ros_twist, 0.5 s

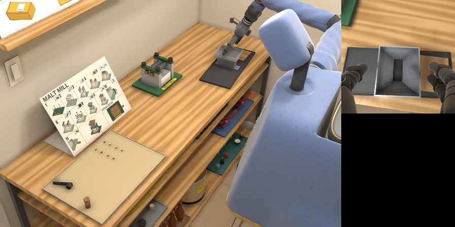R 640 -907 142, 42 3 -91, 6 -100 0, 134, tips 0 -79 177, 15 77 178, -15 78 178. Base. Camera -147 1031 1297, 41 -67 -63, -85 -53 1

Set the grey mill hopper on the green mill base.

twist: {linear: {x: 0.001, y: -0.001, z: -0.013}, angular: {x: 0.00, y: 0.00, z: 0.01}}
gripper: {position: 0.134}
thumb: {thumb_x: 0.000, thumb_y: 0.000, thumb_z: 0.000}
index: {index_x: 0.000, index_y: 0.000, index_z: 0.000}
middle: {middle_x: 0.000, middle_y: 0.000, middle_z: 0.000}
cmd_vel: {linear: {x: 0.000, y: 0.000}, angular: {z: 0.000}}
